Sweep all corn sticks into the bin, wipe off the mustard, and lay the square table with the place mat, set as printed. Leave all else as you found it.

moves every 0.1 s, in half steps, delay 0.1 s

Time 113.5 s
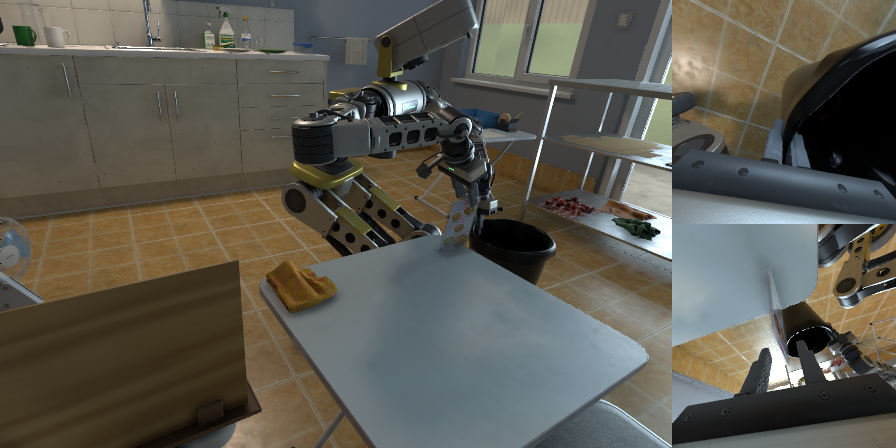C525 R582587479539586533452488587036e492546441 L627652566508599490562487423006e629576641

R501450498
R500468500
R500486500
hold
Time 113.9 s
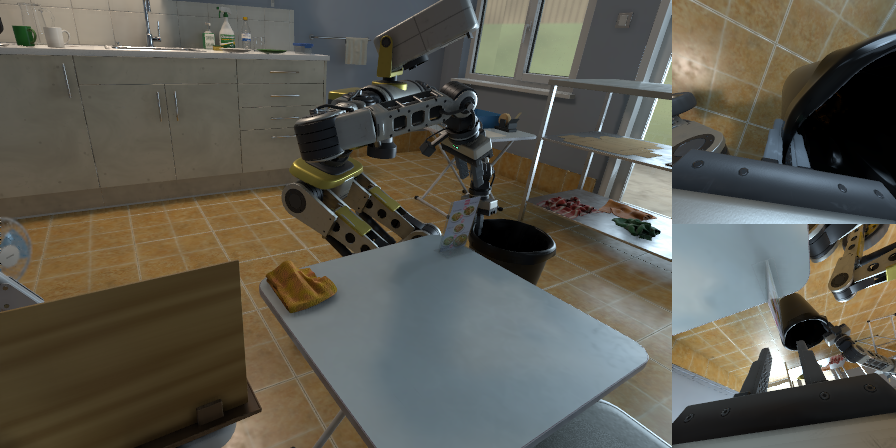C525 R582574478539586533452488587036e494545440 L627652566508599490562487423006e629576641

R500500500
hold
hold
hold
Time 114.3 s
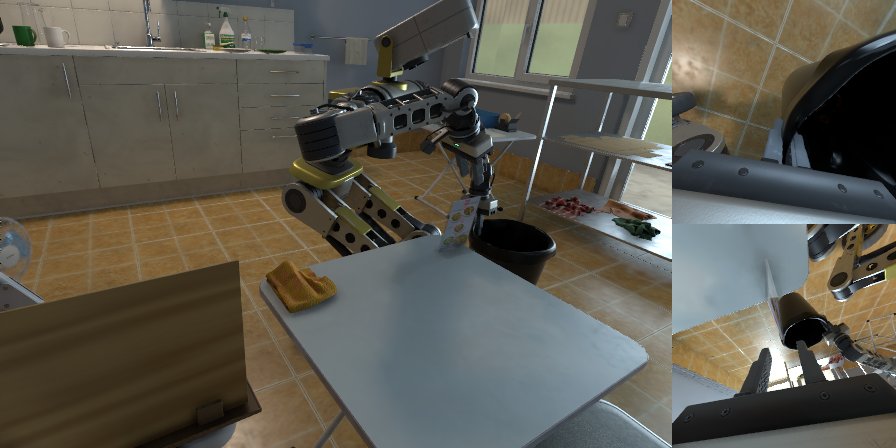C525 R582574478539586533452488587036e494545440 L627652566508599490562487423006e629576641

B500500502
B499500507
B499500514
B498500521
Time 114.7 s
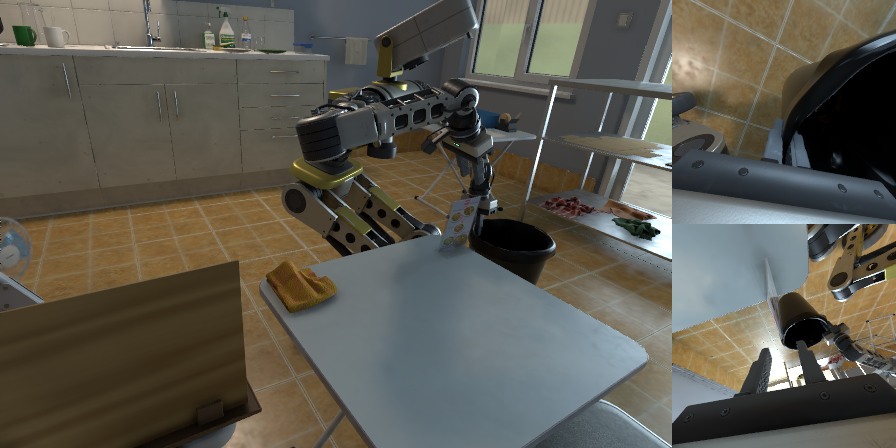C525 R583574479539586533451488587036e495545440 L626652567508599490563487423006e628576642

B498500528
R502500501 B497500534
R502500501 B496500540
B496500547
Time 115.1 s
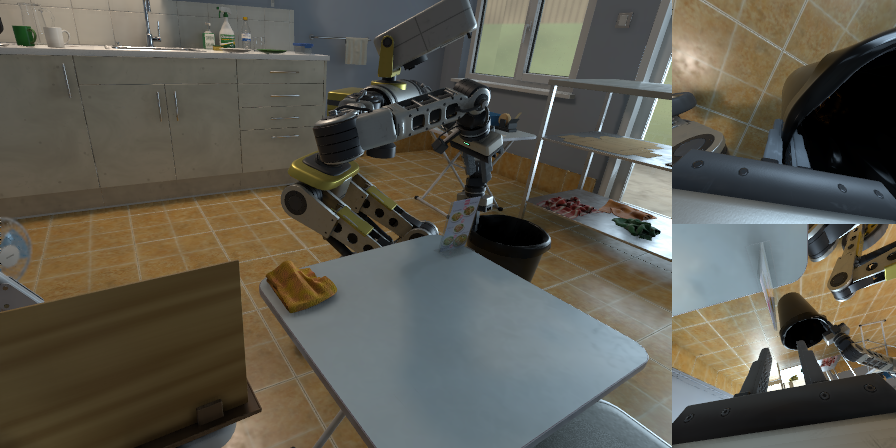C525 R589574484536586536445488582036e504545438 L625652575509599491569487429006e621576650

L500498500 B496500553
B495500558
B494499562
R500500500500498500500 L502498501 B494499567
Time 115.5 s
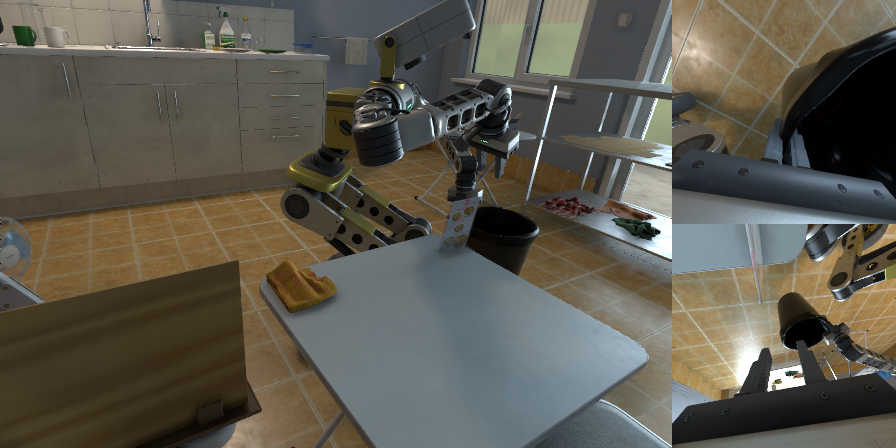C525 R600574495530586541433488573036e523545437 L621652591510599492579487440006e605576664

B494500571
B493500575
L500498500 B493499578
R500500500 B493499580
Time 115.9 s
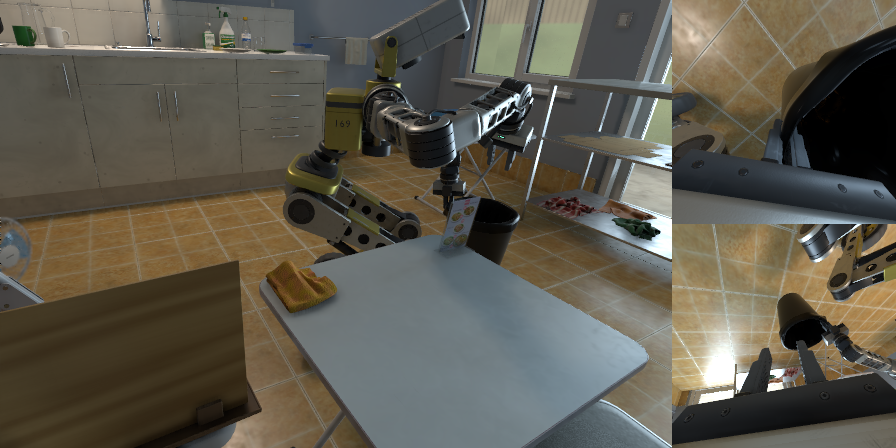C525 R610574510521586546420488558036e549545439 L613652608511599494589487456006e580576679

B493500582
B493500584
B493499584
B493499584
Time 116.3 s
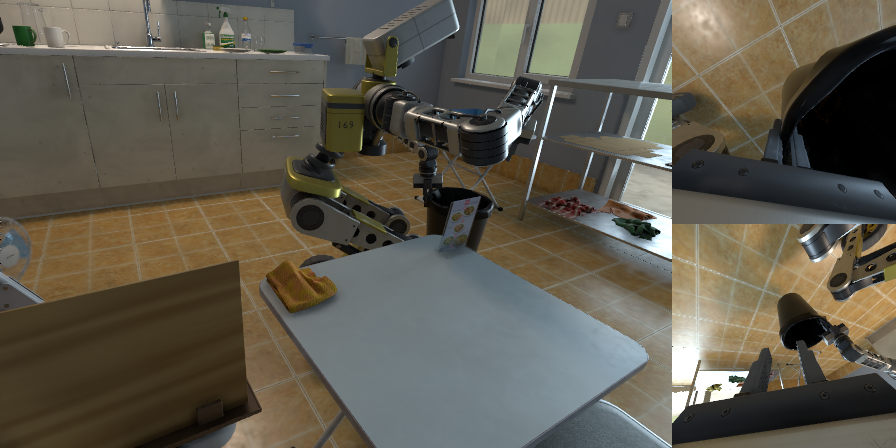C525 R619574535507586550407488534036e577545449 L595652631512599497598487482006e548576689

L500496500 B492499584
B492500583
B493500582
B494500580
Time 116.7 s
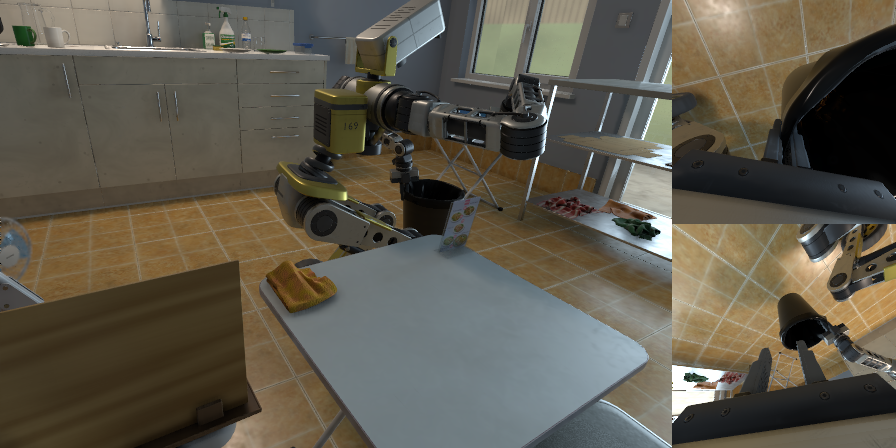C525 R621574560494586551401488510036e602545465 L573652646513599501599487507006e513576690

B493499577
B493499573
B494499569
B495500565
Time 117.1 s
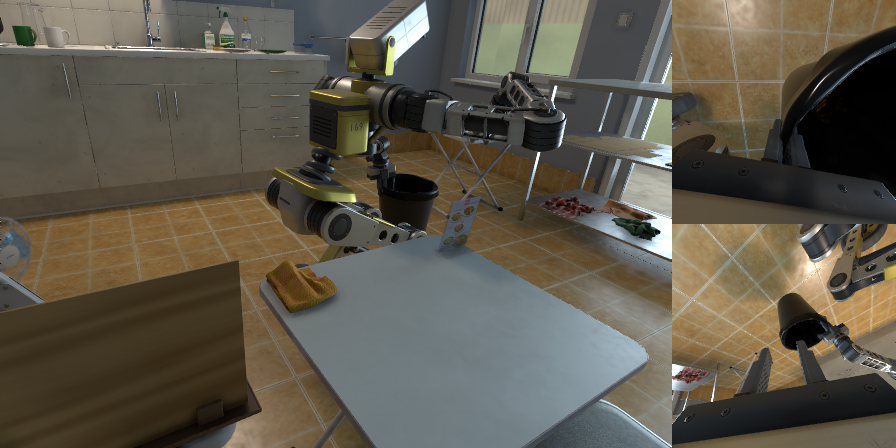C525 R618574580484586548401488489036e621545486 L554652655512599503595487527006e482576684

L502498501 B495500561
B495500556
B495500550
B496500544
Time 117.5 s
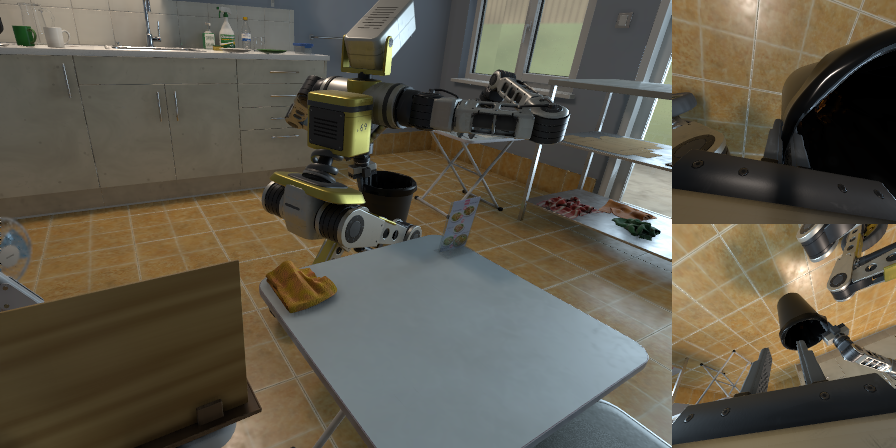C525 R611574599474586544406488468036e632545506 L532652659511599506587487547006e459576674

B497500538
L503498499 B498500532
B498500525
R501500498 L502498501 B498500518
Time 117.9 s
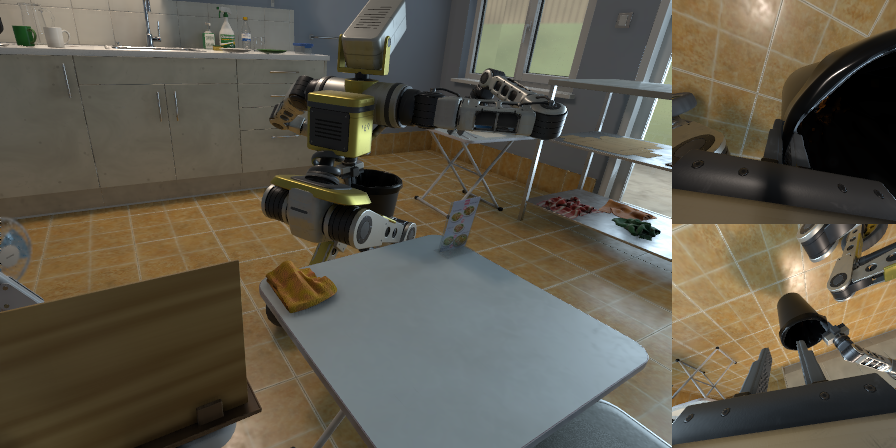C525 R605574609469586541410488457036e637545519 L520652659510599507581487557006e446576666

R502500497500502500500 L502498501 B499500511
hold
R500500500
B499500497
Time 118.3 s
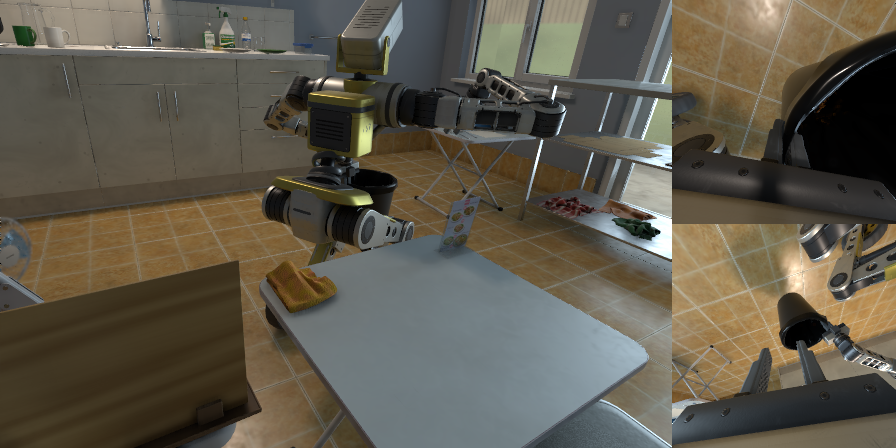C525 R603574612468586540412488455036e639545523 L516652659510599507579487560006e442576663

B498500496
B497500494
B497500493
B497500491
